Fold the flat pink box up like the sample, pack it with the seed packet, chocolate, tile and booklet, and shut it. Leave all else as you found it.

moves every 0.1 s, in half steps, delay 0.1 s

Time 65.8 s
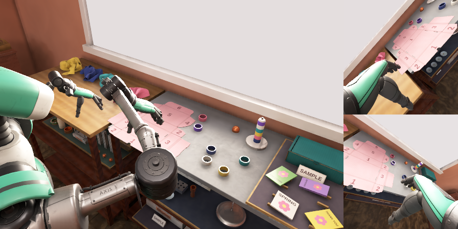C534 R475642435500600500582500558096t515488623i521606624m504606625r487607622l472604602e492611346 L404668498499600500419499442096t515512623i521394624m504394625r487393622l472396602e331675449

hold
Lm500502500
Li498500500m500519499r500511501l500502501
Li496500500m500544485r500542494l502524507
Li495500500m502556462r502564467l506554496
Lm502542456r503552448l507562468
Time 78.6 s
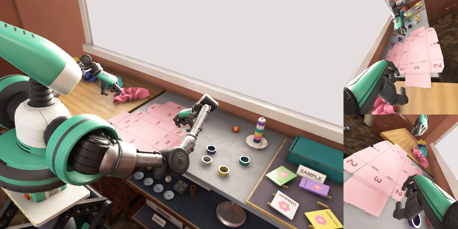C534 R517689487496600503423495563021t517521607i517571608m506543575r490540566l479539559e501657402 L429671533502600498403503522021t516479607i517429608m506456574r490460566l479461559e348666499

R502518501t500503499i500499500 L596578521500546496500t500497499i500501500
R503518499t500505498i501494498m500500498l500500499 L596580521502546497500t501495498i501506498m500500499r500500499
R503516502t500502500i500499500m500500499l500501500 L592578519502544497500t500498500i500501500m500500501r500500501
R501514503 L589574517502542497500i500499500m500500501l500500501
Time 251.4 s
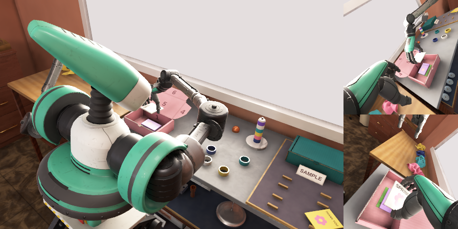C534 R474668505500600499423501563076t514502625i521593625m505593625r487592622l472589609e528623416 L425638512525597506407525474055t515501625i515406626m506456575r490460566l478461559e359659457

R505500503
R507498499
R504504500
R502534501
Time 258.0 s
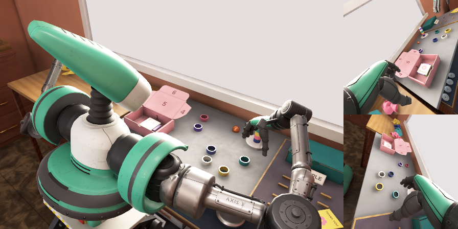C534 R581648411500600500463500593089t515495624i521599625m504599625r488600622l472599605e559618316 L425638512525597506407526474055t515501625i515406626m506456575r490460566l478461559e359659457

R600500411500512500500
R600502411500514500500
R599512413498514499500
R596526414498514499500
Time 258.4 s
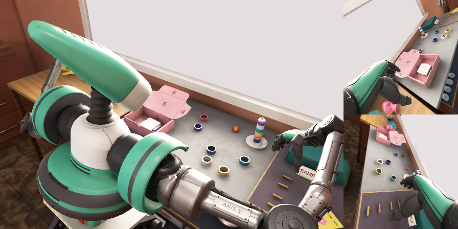C534 R602649392500600501472499596089t515495624i521599625m504599625r488600622l472599605e556617311 L425638512525597506407526474055t515501625i515406626m506456575r490460566l478461559e359659457

R593546419498514499500
R588564425500512500500
R583576429500510500500
R580580430498510499500
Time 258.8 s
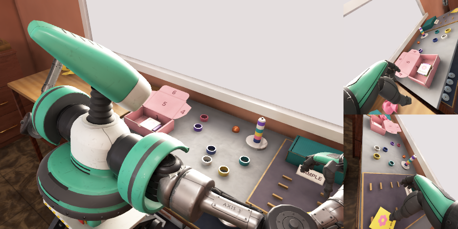C534 R622663374499600501482499598089t515495624i521599625m504599625r488600622l472599605e557619312 L425638512525597506407526474055t515501625i515406626m506456575r490460566l478461559e359659457

R560562446498510499500
R527530476
R505506496
hold
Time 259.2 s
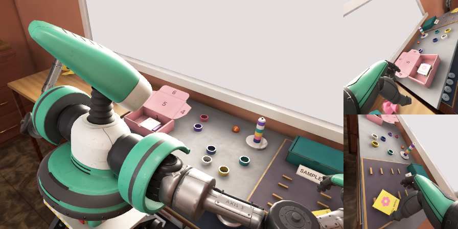C534 R628669369499600501485499599089t515495624i521599625m504599625r488600622l472599605e558620315 L425638512525597506407526474055t515501625i515406626m506456575r490460566l478461559e359659457

hold
R500520500
R498552499
R497576498
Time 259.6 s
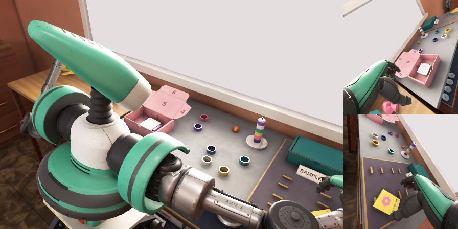C534 R627674369499600500485500599089t515495624i521599625m504599625r488600622l472599605e558621315 L425638512525597506407526474055t515501625i515406626m506456575r490460566l478461559e359659457

R497580498
R497566498
R498546499
R500530500
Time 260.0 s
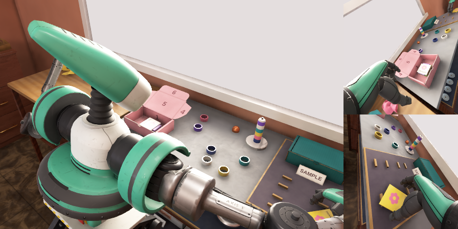C534 R627688369499600500485500599089t515495624i521599625m504599625r488600622l472599605e559623316 L425638512525597506407526474055t515501625i515406626m506456575r490460566l478461559e359659457

R500526500
R500518500
R500508500
hold
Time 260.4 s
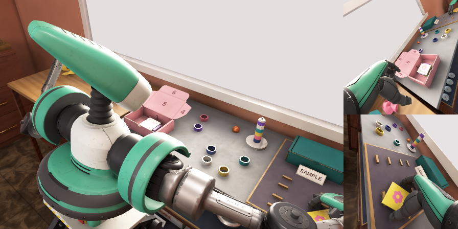C534 R627691369499600500485500599089t515495624i521599625m504599625r488600622l472599605e559624317 L425638512525597506407526474055t515501625i515406626m506456575r490460566l478461559e359659457

hold
Rt500506500i500494500m500494500r500494500l500495502
Rt500511500i500489500m500488500r500489500l500490504
Rt500511500i500489500m500488500r500489500
Rt500510500i500489500m500488500r500489500l500492502
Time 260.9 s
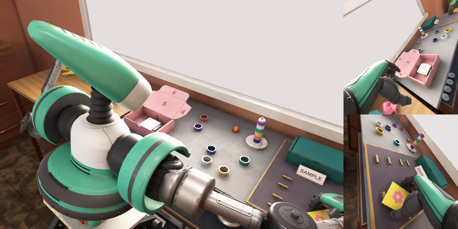C534 R627691369500600500485500599070t515504625i521589626m504589625r488591622l472591608e559624317 L425638512525597506407526474055t515501625i515406626m506456575r490460566l478461559e359659457

Rt500509500i500495500m500495500r500490500l500492501
Rt500501500i500501500m499500500r500495500l500495500
Rt500505500i499500500r500500499
Rt499510500i500497500m500499500
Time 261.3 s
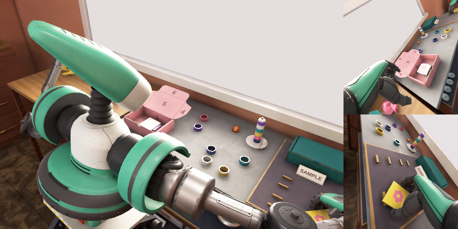C534 R627691369500600500485500599067t516505625i521587626m504587625r487585622l472584609e559624317 L425638512525597506407526474055t515501625i515406626m506456575r490460566l478461559e359659457

Rt499513500i500495500m501497500l500501500
Rt499511500r500498500
Rt500511500i500493500m500495500l500499500
hold
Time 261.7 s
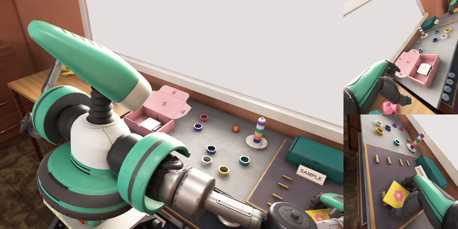C534 R627691369500600500485500599065t515507625i521587626m504586626r487587621l472584609e559624317 L425638512525597506407526474055t515501625i515406626m506456575r490460566l478461559e359659457

hold
R500482500m500496499
R498458499
R496424503
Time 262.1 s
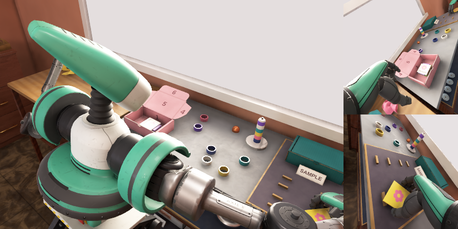C534 R627688369499600500485500599064t515507625i521586625m504585625r487587621l472583609e559623316 L425638512525597506407526474055t515501625i515406626m506456575r490460566l478461559e359659457

R487400511
R468392528500496500500
R447396546500492500500
R434402557500490500500
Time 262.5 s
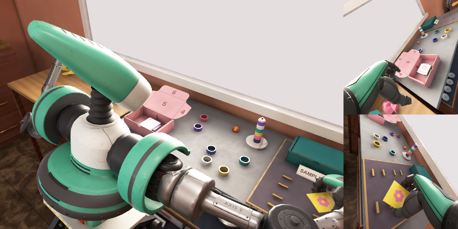C534 R621667374500600500482500598064t515507625i521586625m504585625r487587621l472583609e556619311 L425638512525597506407526474055t515501625i515406626m506456575r490460566l478461559e359659457

R428408563500490500500
R420422570500488500500
R414438576499488502500
R407460581499488502500
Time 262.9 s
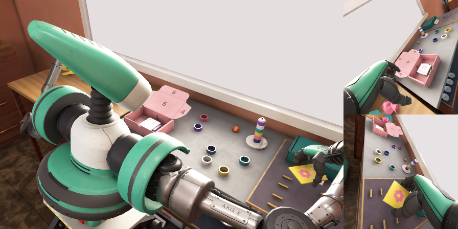C534 R605651388500600500475500597064t515507625i521586625m504585625r487586621l472583609e555617310 L425638512525597506407526474055t515501625i515406626m506456575r490460566l478461559e359659457

R402480585502486501500
R401494587502486501500t499512500
R401500587502486501500
R401500587502486501500
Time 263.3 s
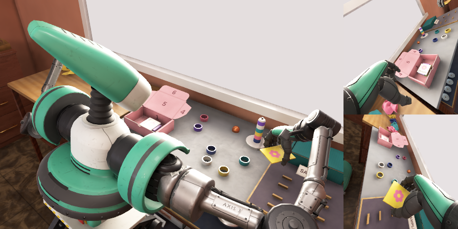C534 R585648406500600500465500594064t515507625i521586625m504585625r487587621l472583609e557618313 L425638512525597506407526474055t515501625i515406626m506456575r490460566l478461559e359659457

R400500589502486501500e526504544
R400500589501486503500
R401498587500486500500
R399500586500486500500
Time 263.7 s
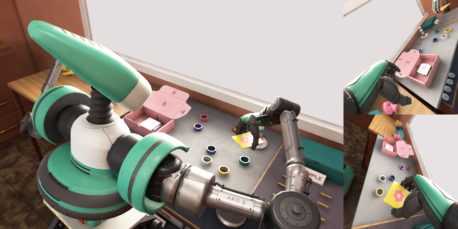C534 R564648424500600500456500590064t515507625i521586625m504585625r487587621l472583609e563620325 L425638512525597506407526474055t515501625i515406626m506456575r490460566l478461559e359659457

R398500588502486501500
R400500589502486501500e521502590
R401498587502486501500
R401498587500486500500
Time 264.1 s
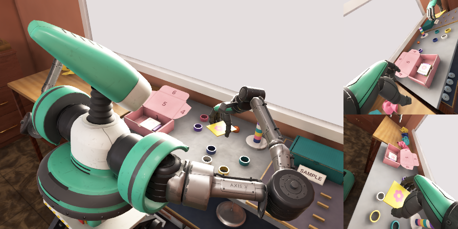C534 R543648443500600500447500585064t515507625i521586625m504585625r487587621l472583609e567621344 L425638512525597506407525474055t515501625i515406626m506456575r490460566l478461559e359659457

R401500587500486500500
R401500587502486501500e492496612
R401498587502486501500e484492608
R401498587503488499500e474492609
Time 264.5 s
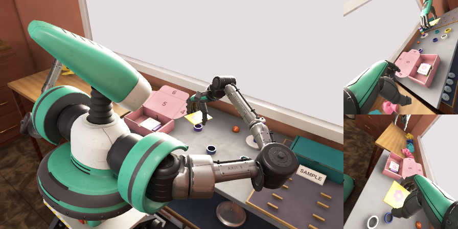C534 R523648461499600499439500579064t515507625i521586625m504585625r487587621l472583609e566620367 L425638512525597506407525474055t515501625i515406626m506456575r490460566l478461559e359659457

R401498587503488499500e463494612
R401502587502486501500e454494612
R403506588502486501500e442494608
R404518586502486501500e436500599
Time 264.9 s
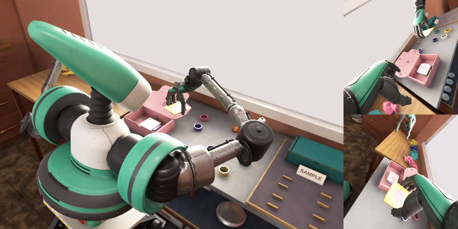C534 R502649479500600499431500573064t515507625i521586625m504585625r487587621l472583609e557619390 L425638512525597506407525474055t515501625i515406626m506456575r490460566l478461559e359659458

R406534583502488501500
R413556578503488499500
R420568574503488499500
R423580572502490501500e417528563
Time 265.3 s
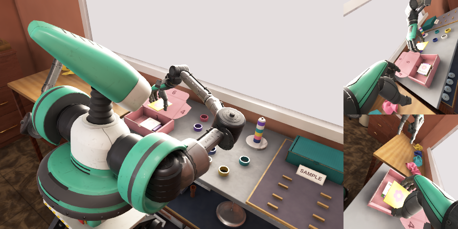C534 R483659495500600499425500566064t515507625i521586625m504585625r487587621l472583609e541623408 L425638512525597506407525474055t515501625i515406626m506456575r490460566l478461559e359659457

R429576566502490501500e416514556
R454550541e445502533
R484520516
hold
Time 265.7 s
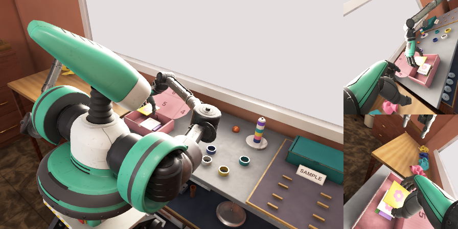C534 R473669504500600499422500562064t515507625i521586625m504585625r487587621l472583609e529624416 L425638512525597506407526474055t515501625i515406626m506456575r490460566l478461559e359659457

hold
hold
hold
R502530501
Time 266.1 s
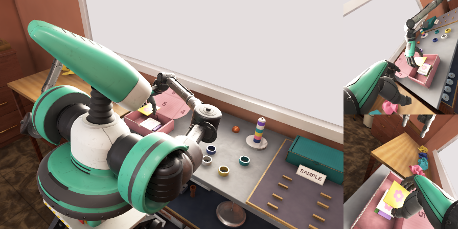C534 R473669504500600500422500563064t515507625i521586625m504585625r487587621l472583609e529624416 L425638512525597506407526474055t515501625i515406626m506456575r490460566l478461559e359659457

R502560501
R501578498
R500574500
R500554500
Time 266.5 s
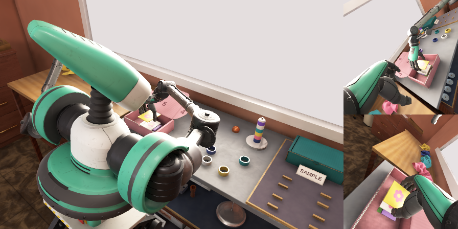C534 R473683504500600500422500563064t515507625i521586625m504585625r487587621l472583609e528632415 L425638512525597506407526474055t515501625i515406626m506456575r490460566l478461559e359659457

R500534500
R500522500e500504500
R500520500
hold
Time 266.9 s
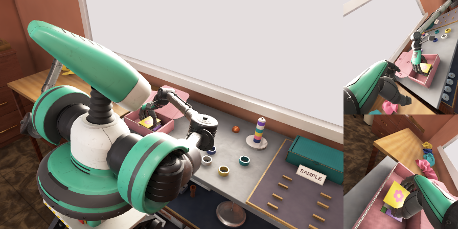C534 R473689505499600500422499563062t515507625i521585626m504585625r487587621l472583609e527634415 L425638512525597506407526474055t515501625i515406626m506456575r490460566l478461559e359659458

R501506498
hold
hold
R500500500500500500500
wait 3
